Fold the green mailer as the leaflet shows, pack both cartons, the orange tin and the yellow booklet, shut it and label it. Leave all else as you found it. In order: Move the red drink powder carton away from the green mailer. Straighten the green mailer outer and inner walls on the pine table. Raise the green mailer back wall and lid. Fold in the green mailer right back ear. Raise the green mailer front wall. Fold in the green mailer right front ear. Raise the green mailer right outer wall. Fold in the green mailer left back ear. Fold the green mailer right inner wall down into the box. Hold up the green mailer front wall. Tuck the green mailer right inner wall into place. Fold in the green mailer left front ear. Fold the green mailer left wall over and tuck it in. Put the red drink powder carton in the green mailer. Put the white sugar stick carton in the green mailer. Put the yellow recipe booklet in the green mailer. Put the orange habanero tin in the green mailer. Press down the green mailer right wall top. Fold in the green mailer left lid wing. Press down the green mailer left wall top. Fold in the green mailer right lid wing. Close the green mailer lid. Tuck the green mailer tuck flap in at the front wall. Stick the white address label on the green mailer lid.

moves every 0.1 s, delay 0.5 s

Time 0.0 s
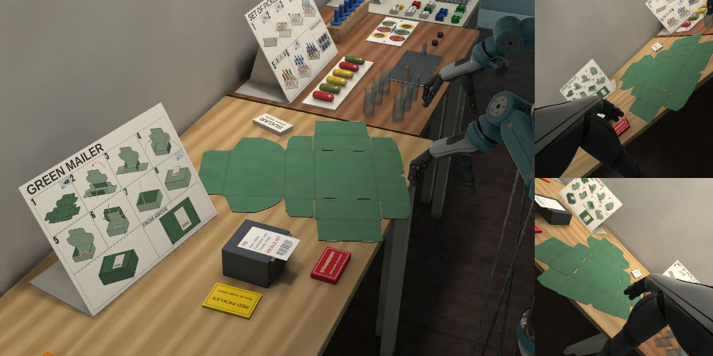C534 R614713650500600500407500536096t515488623i521606624m504606625e706648628 L593714566500600500593500463096t515512623i521394624m504394625e623670484

hold
R500501500 L500501500
R500505500e500504500 L500505500e500505500
R500509500e500510500 L500510500e500510500
R500514500e500514501 L500514500e500515500
R500518500e500518501 L500517500e500518500
R500522500e500521500 L500522500e500521500
R500525500e499523499 L500526500e497522499
R500526500e499523499 L500526500e493521499
R500523500e499521500 L500523500e492521499
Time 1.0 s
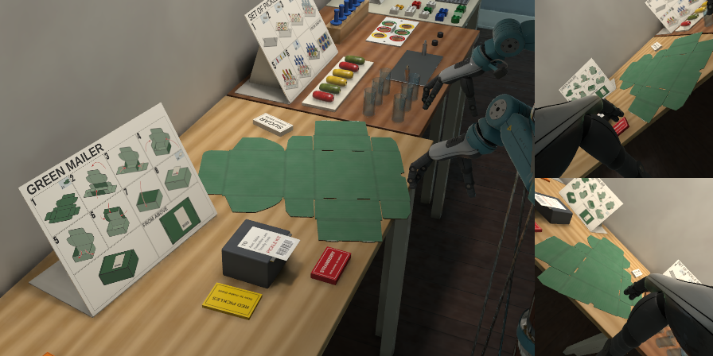C534 R614715650500600500407500536096t515488623i521606624m504606625e706650628 L593716566500600500593500463096t515512623i521394624m504394625e623672484

R500521500e500520501 L500521500e493521499
R500521500e500521501 L500520500e495521500
R500522500e500521500 L500521500e497521500
R500522500e500521500 L500522500e498521500
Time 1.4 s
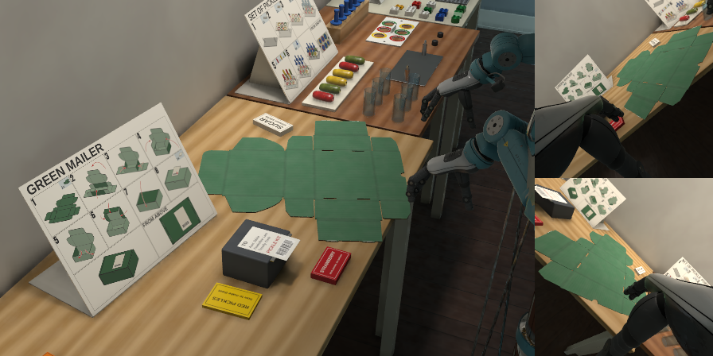C534 R614724650500600500407500536096t515488623i521606624m504606625e706659628 L593725566500600500593500464096t515512623i521394624m504394625e623680483

R500521500e500520500 L500521500e499521500
R500521500e500520500 L500521500e500521500
R500520500e500520500 L500520500e500521500
R500521500e500520500 L500521500e500521500
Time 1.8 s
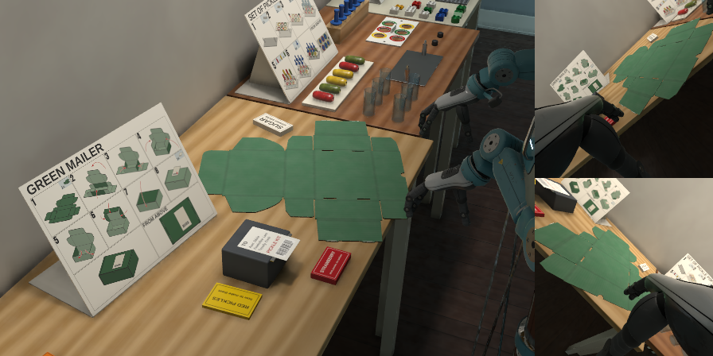C534 R614734650500600500407500536096t515488623i521606624m504606625e705668628 L593735566500600500593500464096t515512623i521394624m504394625e620689483

R500521500e500520500 L500520500e499521500
R500520500e500520501 L500520500e499521500
R500520500e500520501 L500520500e499521500
R500521500e500520500 L500521500e499521500
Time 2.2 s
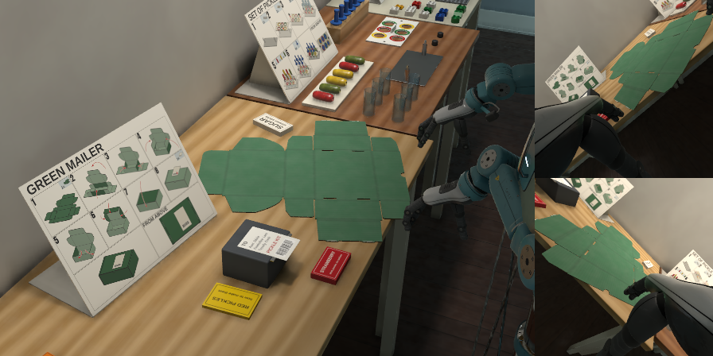C534 R614743650500600500407500536096t515488623i521606624m504606625e705677628 L593744566500600500593500463096t515512623i521394624m504394625e620698483

R500521500e499520500 L500521500e496521500
R500520500e500520500 L500521500e493521500
R500520500e500520501 L500520500e491521500
R500522500e499520500 L500522500e492521500
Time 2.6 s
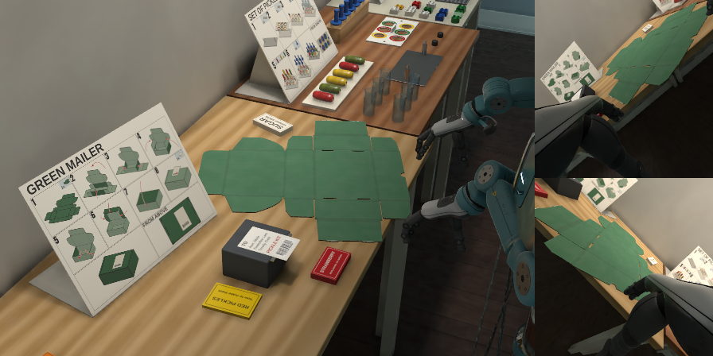C534 R614752650500600500407500536096t515488623i521606624m504606625e705685628 L593753566500600500593500463096t515512623i521394624m504394625e619707483

R503528499e498521500 L499522500e494521500
R504534499m500504502e496522501 L499521501e497522500
R505541499m500503503e494523503 L499521503e497522500
R498502503500500500500t500502501i500498501m500504505e501502501 L498500503e500504500
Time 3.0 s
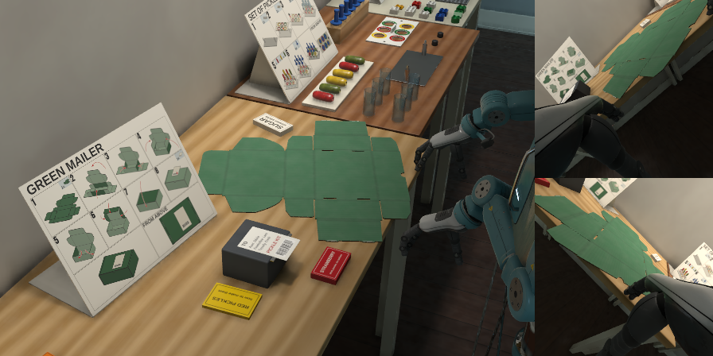C534 R614761650500600500407500536096t515488623i521606624m504606625e705694628 L593762566500600500593500464096t515512623i521394624m504394625e618716483

R499500503i500497501m500505507e498494502 Le501493500
Ri500497501
Rm500498500 L501502498
hold
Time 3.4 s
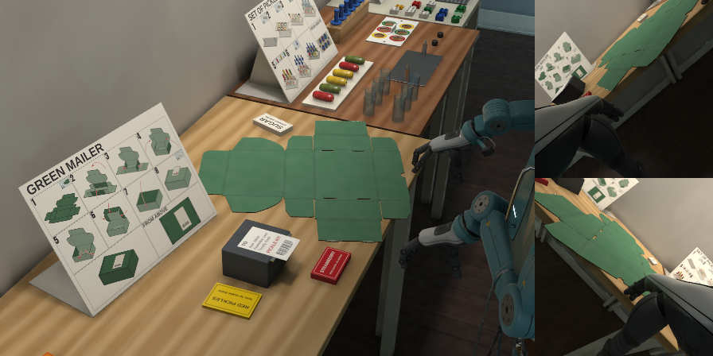C534 R612763651492600505407491536096t515488623i521606624m504601621e707701627 L594771565500600500593500463096t515512623i521394624m504394625e615725483

Rm501494500
R501505499m501494500 L500502500
R502509498m501493500e498505502 L500506500e500505500
R502515498m501493501e499510502 L500511500e500511500
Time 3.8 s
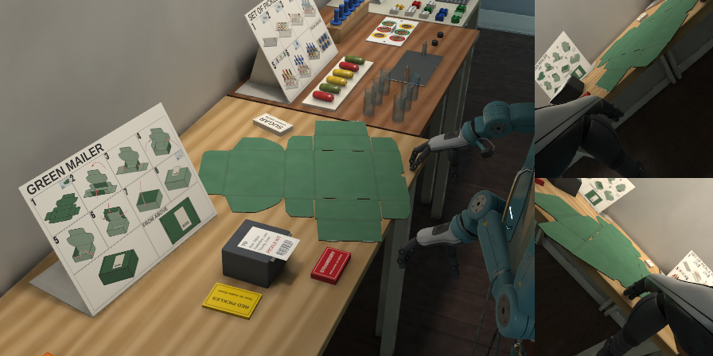C534 R611763652489599506408487536096t515490624i521604625m504607626e708702626 L593771566500600500593500464096t515512623i521394624m504394625e615726483

R503522498m501492502e499514502 L500516501e499517501
R504530498i500501500m502492503e498518502 L500520501e499520500
R505540498m502492503e495522502 L499524501e498522500
R505551498m502492504e491524504 L498527502e496522500
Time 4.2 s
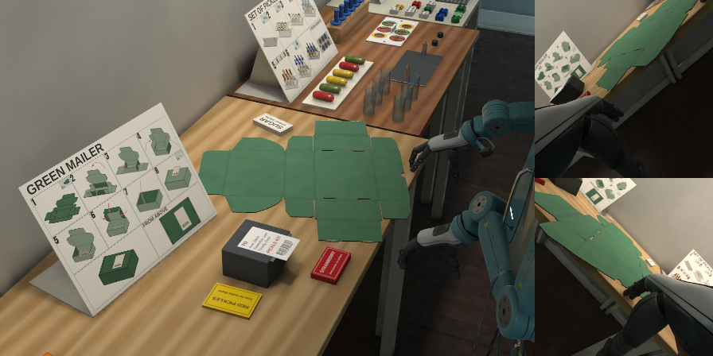C534 R611763652490599506407488536096t515490624i521603625m504608625e708702626 L593771566500600500593500463096t515512623i521394624m504394625e615726483

R498501503499500498500t500501500i501496501m502490506e500500503 L497493503e500504501
Ri501493502m503487507e497488505 Le502487501
Ri501494502m502489505
Ri500502500m500501501
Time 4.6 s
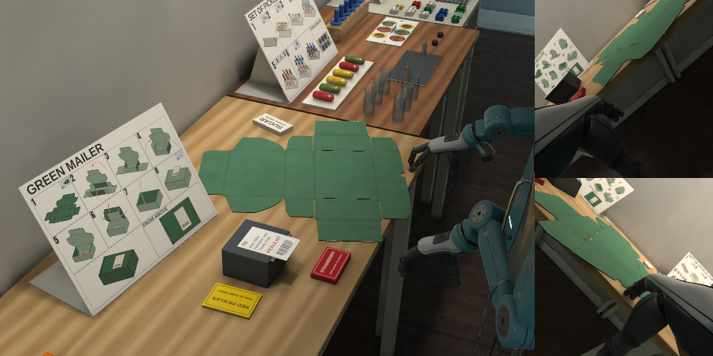C534 R610765652484598509408482535096t515490624i521605625m503606622e709707625 L594777565500600500593500463096t515512623i521394624m504394625e615732483

Rm500503500
R501507500i500504499m500501500 L499501501
R501510500i500502499m500501500e498503504 L500504501e499504500
R502515499m500502501e498507504 L500509500e493509500
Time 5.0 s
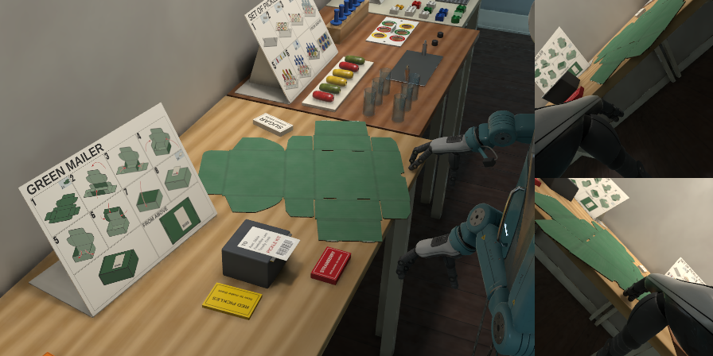C534 R609765653478597512410475535093t515491624i521600626m505599626e711710622 L593778566500600500593500463096t515512623i521394624m504394625e615734483

R502521500e498512503 L499514501e488513501
R502529500m501502502e497516503 L498518502e490517501
R502538500i500499501e494520504 L499523501e492520501
R503548500m501499504e492522506 L499527502499500499500e490521501
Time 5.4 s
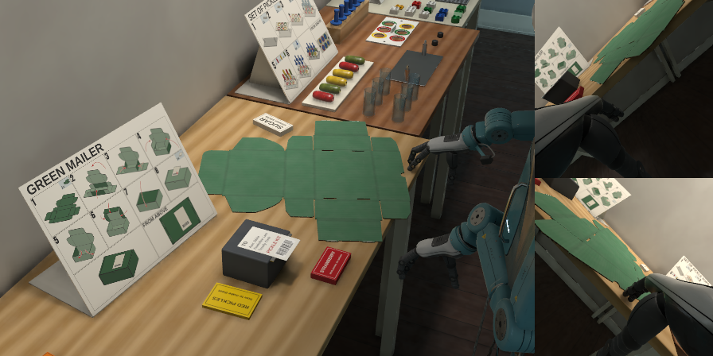C534 R609764653480597511409478535095t515491624i521602625m504600625e710709624 L593778566500600500593500463096t515512623i521394624m504394625e615733483

R498502503499500499500t500502501i501492503m501492506e501502501 L497496503500500500500e500504501
Ri501487505e498491504 L497484503500500500500e505490500
Ri501487504m501481504
Ri500497500m500491500
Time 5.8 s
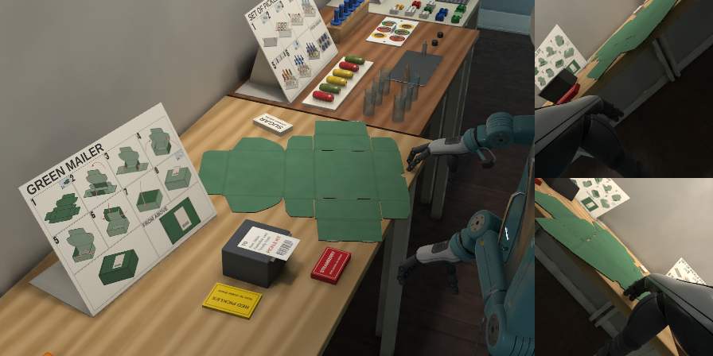C534 R609766653476596514410473534096t515491624i521603625m503604623e710713623 L594783565500600500593500463096t515512623i521394624m504394625e611738483

Ri500496500
R502506500i500495500m501490500 L499501501
R503509499m501490501e499502503 L500504500e498503500
R504514499m501489501e500506502 L500509500e493508501
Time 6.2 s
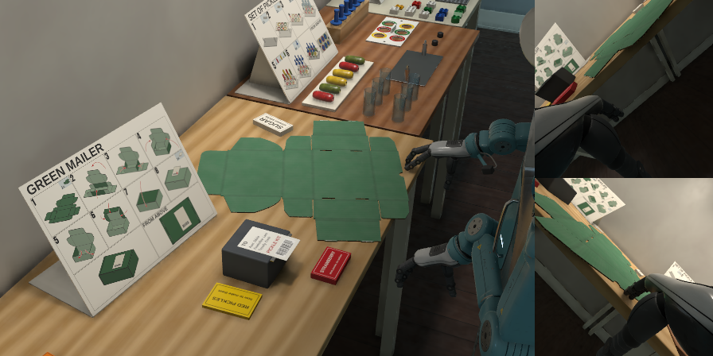C534 R607766654470594516412466533096t515492624i521602625m504605626e712716620 L593784566500600501593500464096t515512623i521394624m504394625e610741483

R504521499i500496501e500511502 L500514500e488513501
R504529499m501487501e499515502 L499519501e489518502
R504539499e497519503 L499524501499500499500e490521502
R505550500i501494503m502485503e494522504 L500529502499500498500e492522502
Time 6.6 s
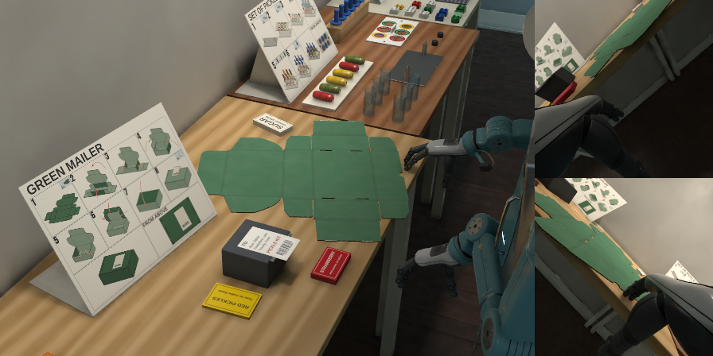C534 R606766654472595515411468533093t515493625i521600625m504604625e711716621 L593785566500600500593500463096t515512623i521394624m504394625e611740483

R497502503499500499500m503483504 L498496503500500500500e500499500
Ri502490503m503482504
Ri501492502m502485502
R502507499498500495500
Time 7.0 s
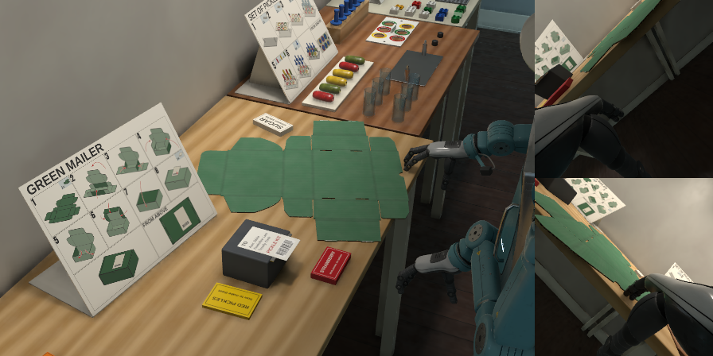C534 R606767654468593517413464532095t515493625i520602624m503605623e712720620 L594790565500600500593500463096t515512623i521394624m504394625e607745483

R502507499m501491501
R502508499i500498500m501492501
R502511499e499501505 L500504500e500504500
R502517499i500499499m501493501e499506505 L500510500e498509500
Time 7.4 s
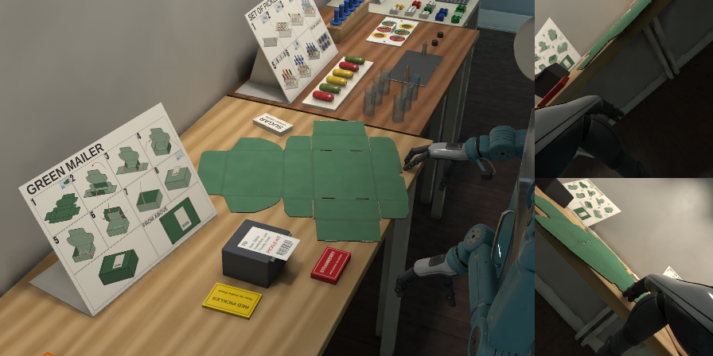C534 R605767654462590519415457531089t515493625i521598626m505598625e712722618 L593792566500600500593500463096t515512623i521394624m504394625e606747484

R502524500i500499500m501493502e498511504 L500515500e492514501
R502533500497500494500i500499500m501493502e497516504 L499520501500500499500e487518502
R502542500i500499501m501493503e495519505 L499527501499500498500e490521502
R502553501e493521507 L500534501498500497500e497523501
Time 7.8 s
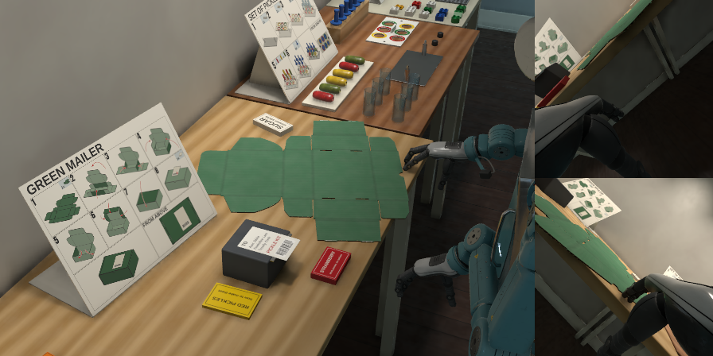C534 R605767654463591519415458531089t515493625i522597627m505597626e712722619 L594792566500600500593500463096t515512623i521394624m504394625e606747484

R497500503499500499500i502491503m502484505e501501503 L497491503500500500500e500504501
R498492504i502482506m503475507e499488505 Le500486499
Ri501482505m501476504e495490511
R502500501497500493500m501481502e498491510 L501491500500500501500e501491500
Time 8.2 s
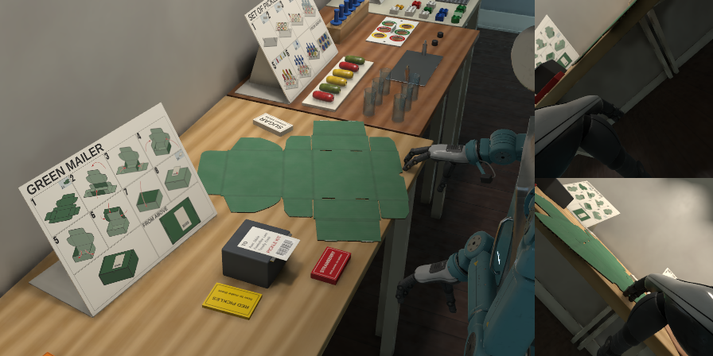C534 R605769654459589521417454530093t515494625i521601625m504602623e713726617 L594798565500600501593500463096t515512623i521394624m504394625e603752484

Rm501479501e498490507 Le500488499
Ri500490501m501481500
Rm500486500
R499501501500500500500i500496501
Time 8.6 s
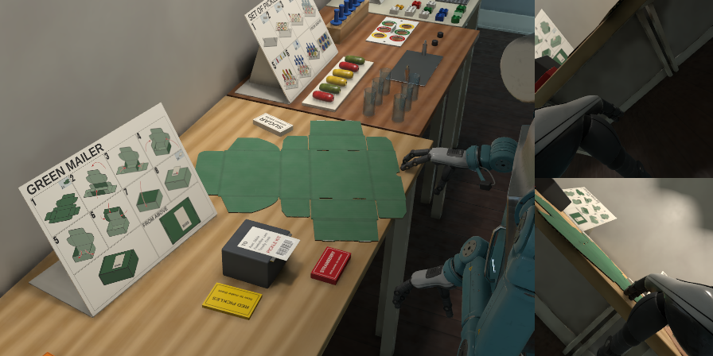C534 R603770655453585523420447529095t515493625i521603625m504605625e713730615 L593801566501600500593499464096t515512623i521394624m504394625e602756484

R500501501i500497501m500487500
Ri500499500m500490499
Ri500502500m500494499
Ri500503500m500495499
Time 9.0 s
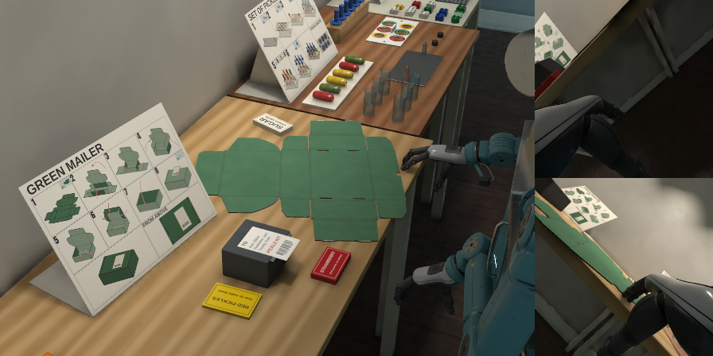C534 R603768655455586522419450529089t515493625i522597626m505598627e713728616 L594798566500600500593500464096t515512623i521394624m504394625e602753484

R502502500i499503499m500496499
R500500500500500500500t500495498i499508498m499503500 L500500500
Rt500494498i500509498m499506500
Rm499508500
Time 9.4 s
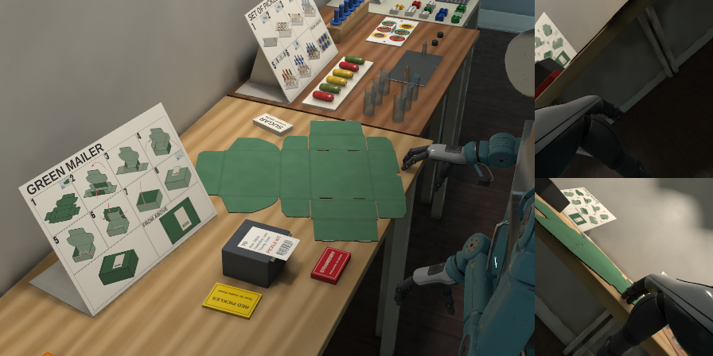C534 R603767655453586523419448529085t515493625i522594626m505593626e713728616 L594798566500600500593500464096t515512623i521394624m504394625e602754484

Rm500509500
Rm500507500
hold
Rm500502499
R500493501499500497500 L494499498
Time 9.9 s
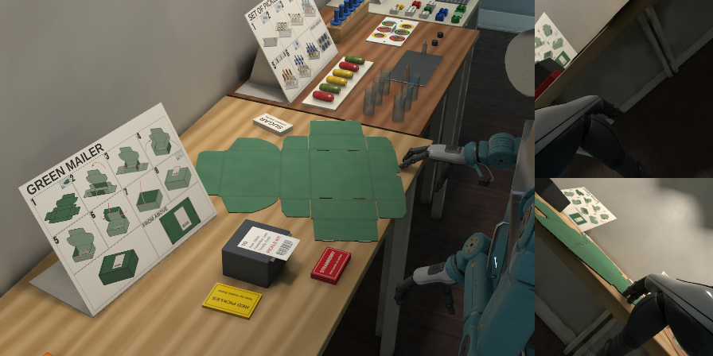C534 R603768655454586522419449529095t515490623i521604625m504596626e712728616 L594798566500600500593500464096t515512623i521394624m504394625e602754484

R499482501496500492500 L483495495
R498473501494500488500 L475492493
R497470501493501487500 L473491492
R498476500495501490500 L479494493
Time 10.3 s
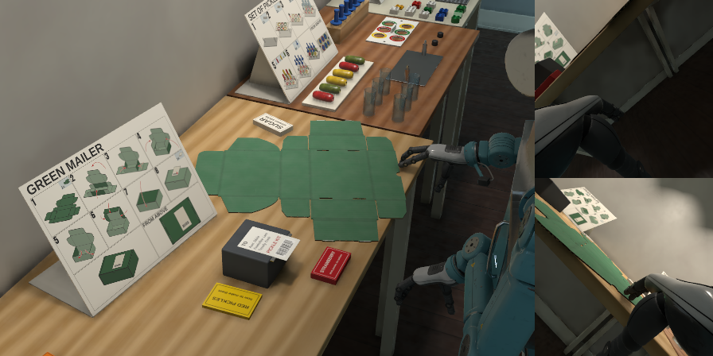C534 R603768655454586522419449529096t515488623i521606624m504606626e713728616 L594798566500600500593500464096t515512623i521394624m504394625e602754484

R499489500498500495500 L490497497
R500498500
hold
R500500500
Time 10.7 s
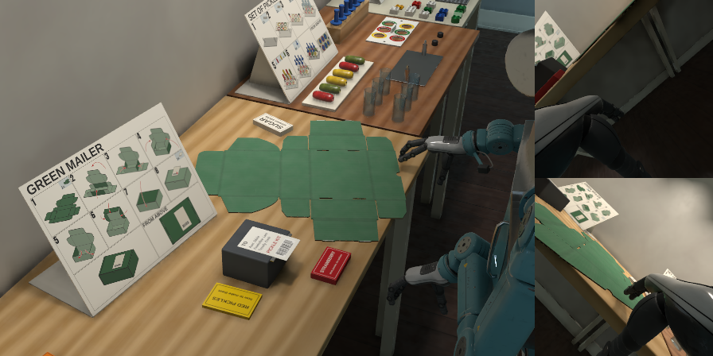C534 R603761655463591518414459531096t515488623i521606624m504606625e712724624 L588796564500600500593500464096t515512623i521394624m504394625e599753482

hold
R500498500 L500498500
R500492500e500498497 L500492500e498492500
R500484500e499493494 L500484500e499482500
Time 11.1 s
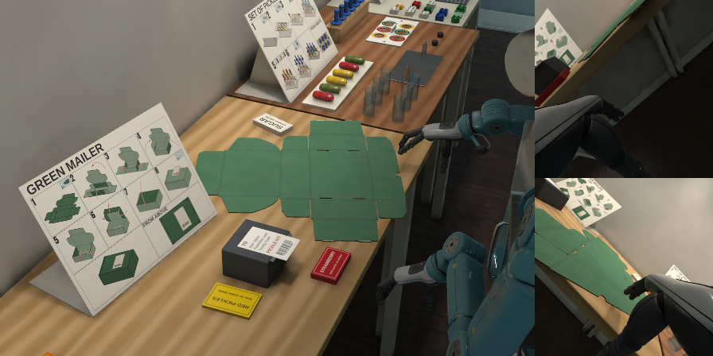C534 R603755655471595514411468533096t515488623i521606624m504606625e710720631 L582795562501600500593499463096t515512623i521394624m504394625e596752480

R501477500e499488495 L500477500e501476500
R501473500e499485497 L500474500e501476500
R500474500e499485499 L500474500e501477500
R499478500e499485499 L499478500e502478500
R500481500e499485498 L500481500e502478499
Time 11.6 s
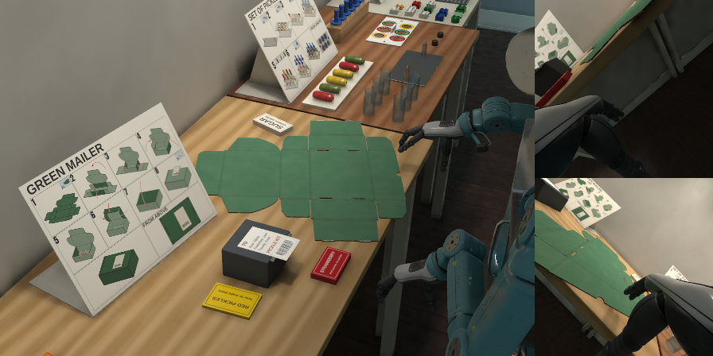C534 R602752655471595514411468533096t515488623i521606624m504606625e710720631 L582792562500600500593500464096t515512623i521394624m504394625e596751480

R500483500e499485497 L501483500e502478499
R500488500e499488495 L501488500e502480499
R500496500e499495496
hold
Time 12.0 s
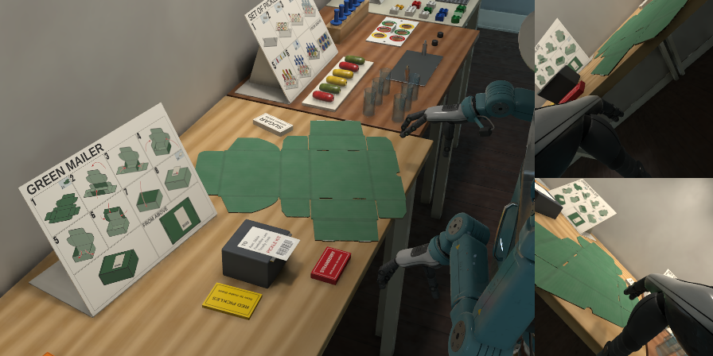C534 R603741655471595514411468533096t515488623i521606624m504606625e709714630 L582781562500600500593500464096t515512623i521394624m504394625e596741480

hold
hold
hold
hold
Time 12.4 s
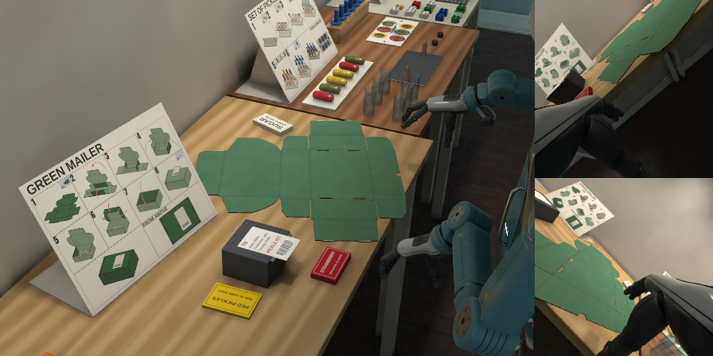C534 R603735655471595514411468533096t515488623i521606624m504606625e709708628 L582775562500600500593500464096t515512623i521394624m504394625e597732480

hold
hold
hold
hold
hold
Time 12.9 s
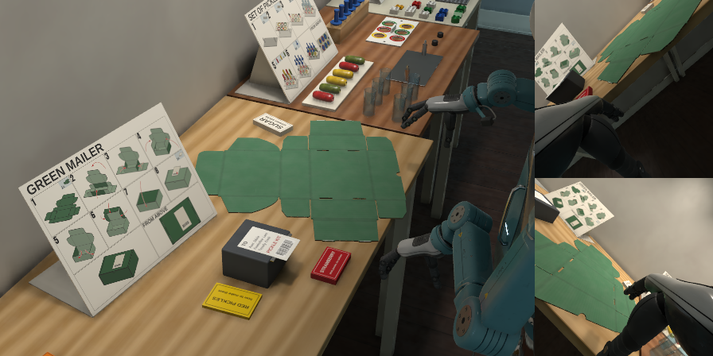C534 R603735655471595514411468533096t515488623i521606624m504606625e709708628 L582775562500600500593499464096t515512623i521394624m504394625e597731480

hold
R478499499498497496500 L498479501t500497501i500503501m500503500
R456499499497493491500 L497457501t500496501i500505501m500505500
R447498501497492489500 L494448502t500495501m500505500e488495512
R448498500497492489500e435494537 L490451501t500496501i500504501m500502500e485493514
R448497499497492489500e432498524 L478462499500501500500t500490502i500508501m500504500e481491509
R447497500497492490500e430500514 L463476497t500499500i500501500m500501500
R446498500497491490500e429499505 L452487496499502500500i500498499
R446498499497491490500e428497498 L449492496
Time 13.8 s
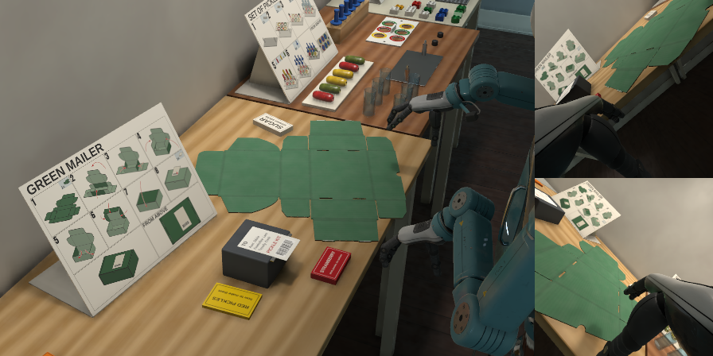C534 R591735655478597510407477528096t515488623i521606624m504606625e699708637 L581763563500600500593500464096t515509624i521399625m504397625e596731481

R445497498497492490500 L449494495500502501500
R449497498497492491500 L449495495501502501500
R467497498498495494500 L448494495501502500500
L452495495500502500500
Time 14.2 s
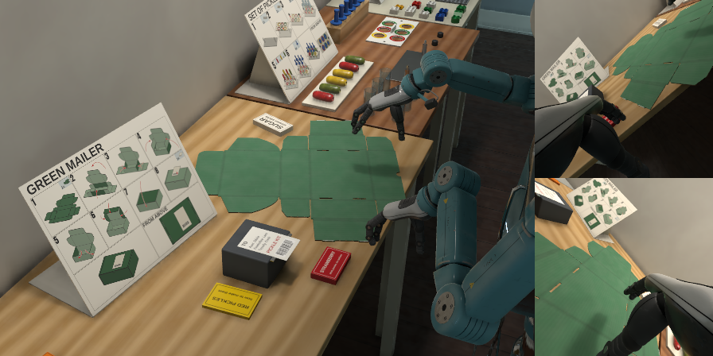C534 R569735655494600504402493518096t515488623i521606624m504606625e670706649 L570749562501600500593500462086t515503625i521403626m504400625e588727484

L471496497
hold
L499500500
hold
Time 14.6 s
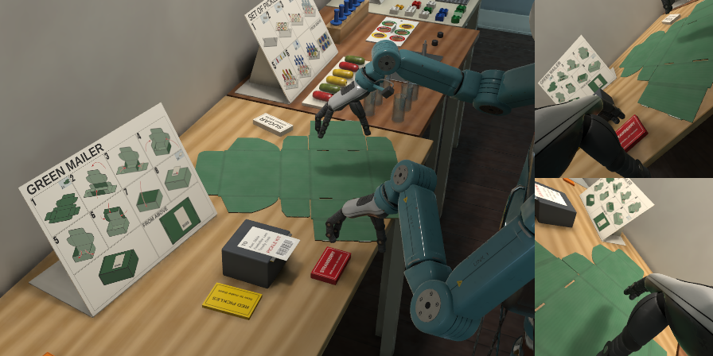C534 R548734654509600499401509506096t515488623i521606624m504606625e639703647 L547747560500600500591500460090t515506624i521401625m504400625e578722481

hold
hold
hold
hold
